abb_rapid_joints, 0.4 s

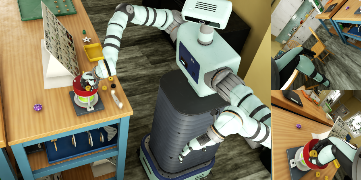R joints 123 29 -110 76 126 -106 158, 586 -70 153, 0 0 -100, 52 -85 0, 21, tips 13 24 104, 21 57 105, 5 58 105. L joints -27 84 66 123 122 -100 53, 357 450 248, 0 0 -100, -100 0 0, 81, tips 13 10 103, 18 -89 104, 3 -90 105. Torso joints 211. Base. Camera 841 877 1188, -32 -61 -73, -92 39 8
T_ROB_R: MoveAbsJ [122.9,29.1,-109.5,76.1,125.9,-105.7,158.2], vmax, fine, tool0;
T_ROB_R: g_MoveTo 20.9;
T_ROB_R: Set_thumb [13.4,24.2,104.1];
T_ROB_R: Set_index [20.6,57.2,105.1];
T_ROB_R: Set_middle [5.1,58.3,104.7];
T_ROB_L: MoveAbsJ [-27.2,83.7,66.4,123.0,121.9,-99.8,53.3], vmax, fine, tool0;
T_ROB_L: g_MoveTo 80.6;
T_ROB_L: Set_thumb [12.7,10.3,103.3];
T_ROB_L: Set_index [17.8,-89.0,104.3];
T_ROB_L: Set_middle [3.4,-89.5,105.3];
Set_torso [211.0];
Set_base [0.0,0.0,0.0];

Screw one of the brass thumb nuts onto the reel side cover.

T_ROB_R: MoveAbsJ [112.8,47.8,-95.3,96.9,92.5,-79.7,108.6], vmax, fine, tool0;
T_ROB_R: g_MoveTo 24.7;
T_ROB_R: Set_thumb [13.5,22.6,104.1];
T_ROB_R: Set_index [20.7,58.6,105.2];
T_ROB_R: Set_middle [5.2,58.2,104.9];
T_ROB_L: MoveAbsJ [-27.1,83.7,66.4,122.7,122.0,-99.8,53.0], vmax, fine, tool0;
Set_torso [210.2];
